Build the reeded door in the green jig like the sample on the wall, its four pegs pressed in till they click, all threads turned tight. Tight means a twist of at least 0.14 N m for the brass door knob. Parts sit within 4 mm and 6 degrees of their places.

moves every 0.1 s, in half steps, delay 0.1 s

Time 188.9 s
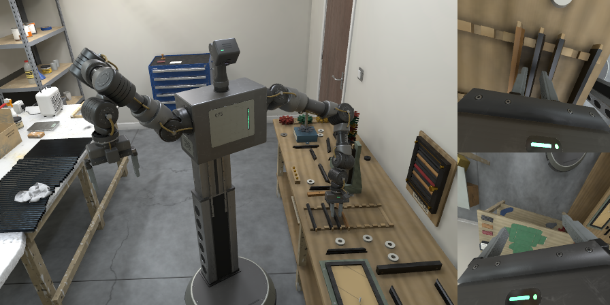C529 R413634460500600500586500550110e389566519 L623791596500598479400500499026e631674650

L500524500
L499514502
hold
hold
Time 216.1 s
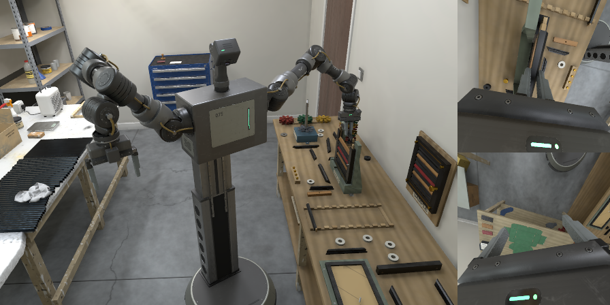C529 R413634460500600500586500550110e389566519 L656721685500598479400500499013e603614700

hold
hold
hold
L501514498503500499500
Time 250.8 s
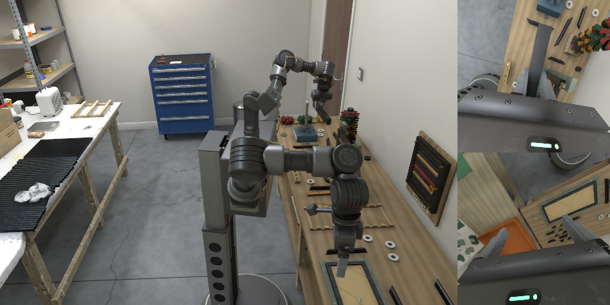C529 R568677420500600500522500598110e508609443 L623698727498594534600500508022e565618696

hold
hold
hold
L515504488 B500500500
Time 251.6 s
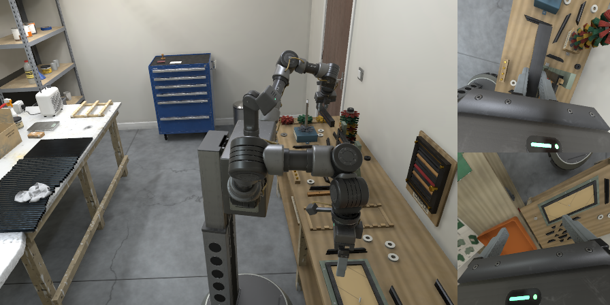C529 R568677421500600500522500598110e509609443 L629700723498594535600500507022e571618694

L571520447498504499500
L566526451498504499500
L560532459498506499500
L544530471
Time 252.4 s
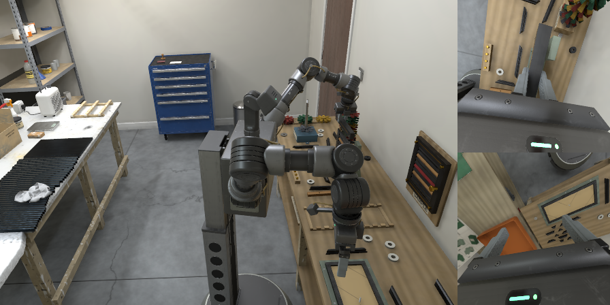C529 R568677421500600500522500598110e509609443 L652711707499594534600500502022e593624681

hold
hold
L500500500
hold
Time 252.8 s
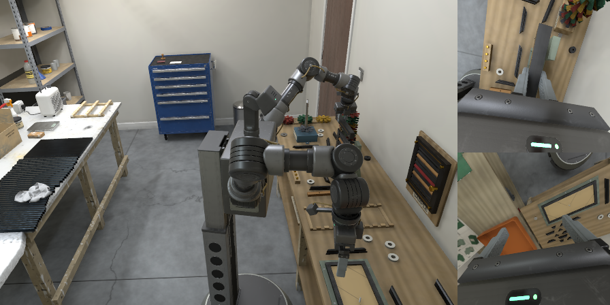C529 R568677421500600500522500598110e509609443 L652711707500594534600500502022e593624682

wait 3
L498498499
hold
hold
L507510495e510512503
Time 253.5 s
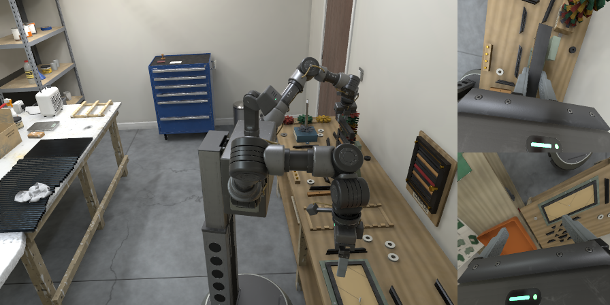C529 R568677421500600500522500598110e509609443 L652711707500594534600500502022e593624682

L514522491500502500500e517524507
L516528490e521524502
L517528493e520518497
L513524493500500500500e515516497
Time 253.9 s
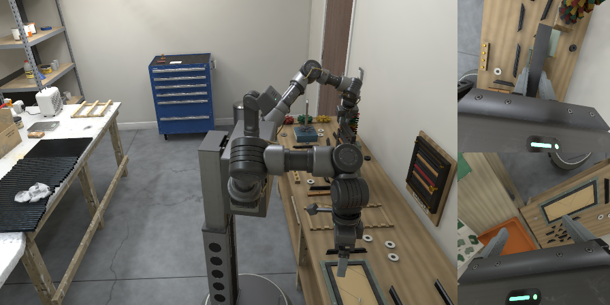C529 R568677421500600500522500598110e509609443 L655716705499594534600500502022e596628682

L505518494
L502514496
L500516500
L500518500
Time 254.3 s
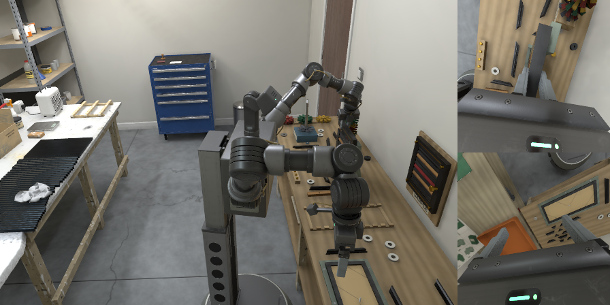C529 R568677421500600500522500598110e509609443 L656720704500594534600500502022e598631682

L500520500
L500522500
L498520499
L498512499
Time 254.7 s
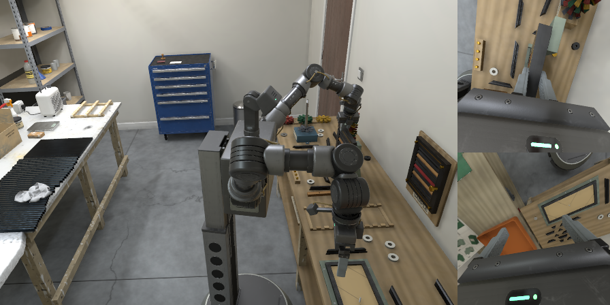C529 R568677421500600500522500598110e509609443 L656725705499594534600500502022e600634683

hold
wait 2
L500498500500500500512
hold
hold
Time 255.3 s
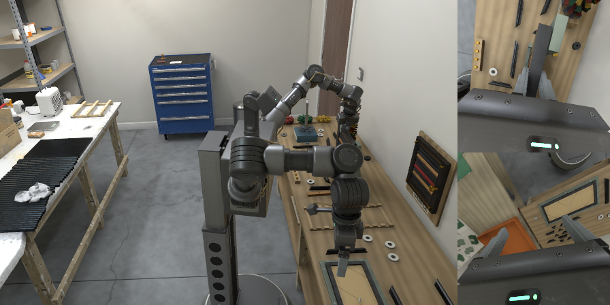C529 R568677421500600500522500598110e509609443 L656726704500594534600500502022e600634683

hold
L498488499
L496464500
L488448496499502502500
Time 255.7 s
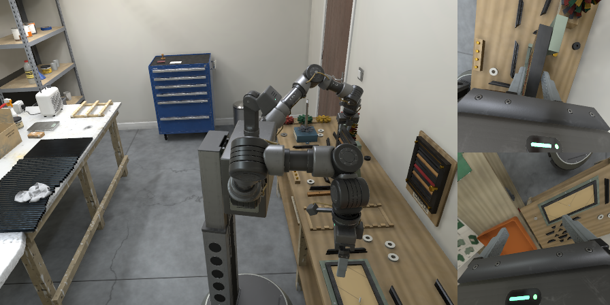C529 R568677421500600500522500598110e509609443 L656725704500594534600500502034e600633683

L477442492498504504500
L454454485492510507497
L423480475485516512497
L404512472480522517497
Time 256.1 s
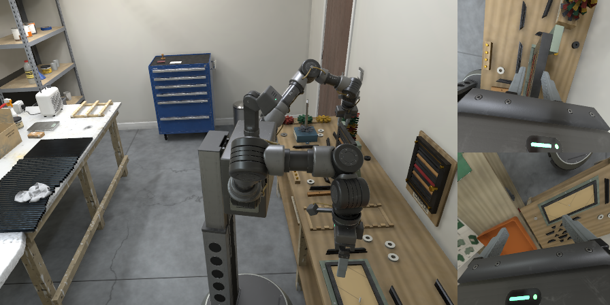C529 R568677420500600500522500598110e509609443 L648713702498595530600504496031e589625686

L402544476477524517500
L410566478476524517500
L420576481474524516500
L427584480475524514500
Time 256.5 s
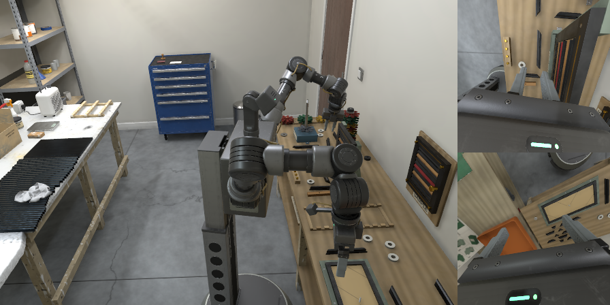C529 R568677421500600500522500598110e509609443 L630721697491598517597512479030e580628696

L431588482476524512500
L434588484474524511500
L437590483474524511500
L439592482473524508500
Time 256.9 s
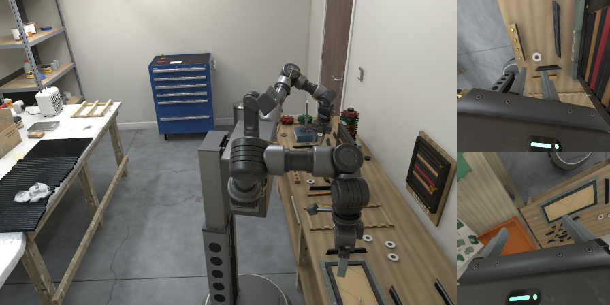C529 R568677421500600500522500598110e509609443 L613742693482598498589515456030e573645711

L443592484474524507500
L444594482472524506500
L446592483473522504500
L447592481476520503500
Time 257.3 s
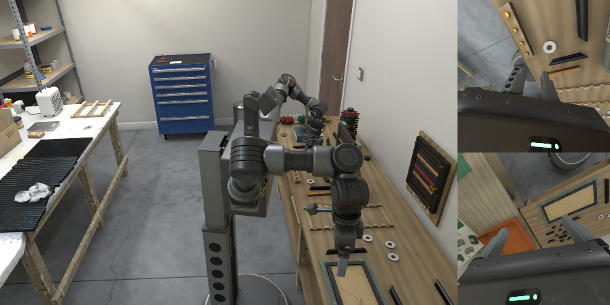C529 R568677421500600500522500598110e509609443 L600763689475595481578508438030e569662719

L450588483478518502500
L458578485484512501500
L470558489e493546505
L482534495e500520500
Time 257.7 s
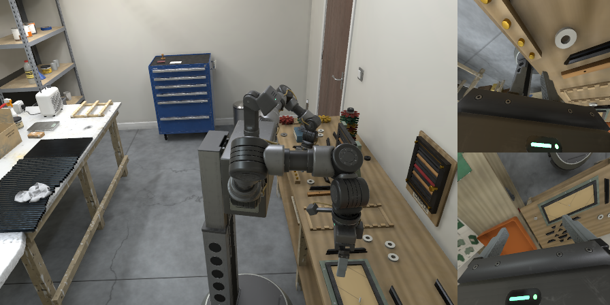C529 R568677421500600500522500598110e509609443 L591780686471591472571500429030e567675721

L492514498
hold
hold
hold
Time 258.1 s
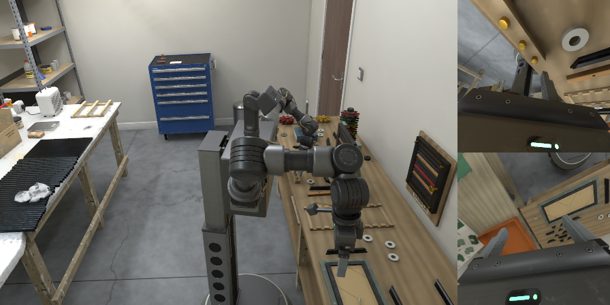C529 R568677421500600500522500598110e509609443 L588785685471591471571500429030e567677722

hold
hold
L503514504500502500500
L503530508
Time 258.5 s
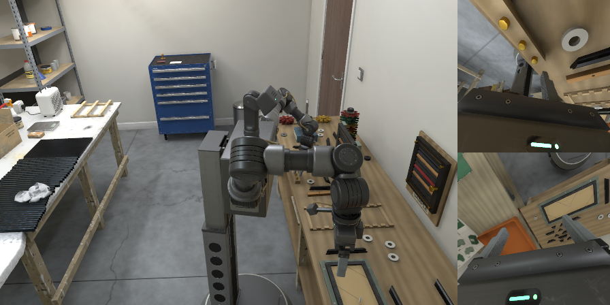C529 R568677421500600500522500598110e509609443 L588786685471592472570500429030e567678721

L499536506
L501532503
L500520500
hold
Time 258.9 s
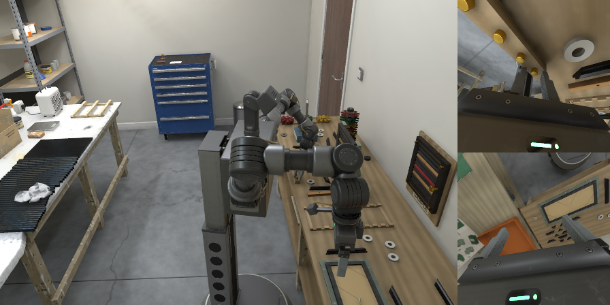C529 R568677421500600500522500598110e509609443 L588792686471591472570500428030e573678719

hold
L501500498500500500470
hold
hold
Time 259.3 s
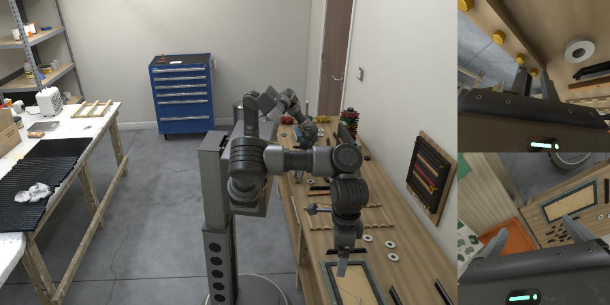C529 R568677421500600500522500598110e509609443 L588792686471591472570500428023e574678719

hold
hold
hold
L499498502
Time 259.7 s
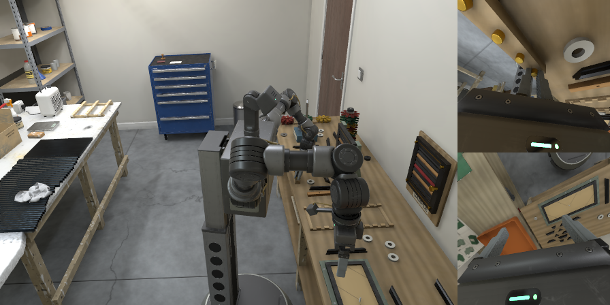C529 R568677421500600500522500598110e509609443 L588792686471591472570500429013e574678719

L501482503
L500464500
L499460497e464500513
L499466497e484486505
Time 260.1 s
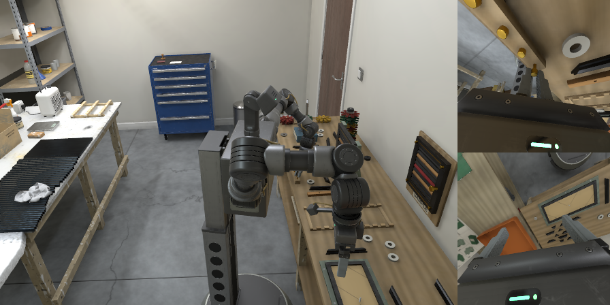C529 R568677421500600500522500598110e509609443 L588786686471592472570500429013e567678721

L498480499e498484499
hold
hold
hold
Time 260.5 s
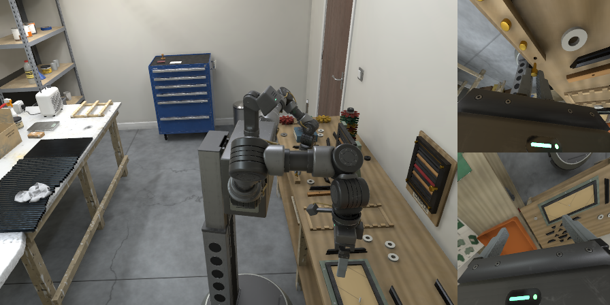C529 R568677421500600500522500598110e509609443 L588784686471591472570500429013e567676721

L499500502498500499500
hold
L505492496497500496500
L512482490497498489500
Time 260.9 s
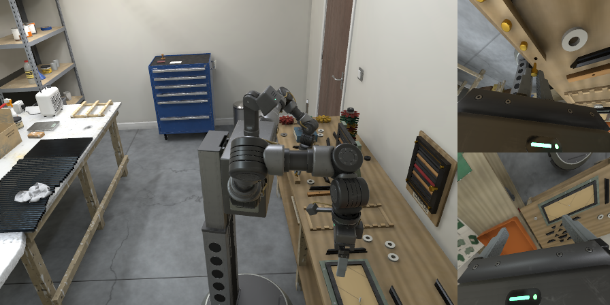C529 R568677421500600500522500598110e509609443 L588783686472591471570499429013e567675721

L516472486496496482500
L521460482492494473500
L525450479488494467500
L528444476489492465500
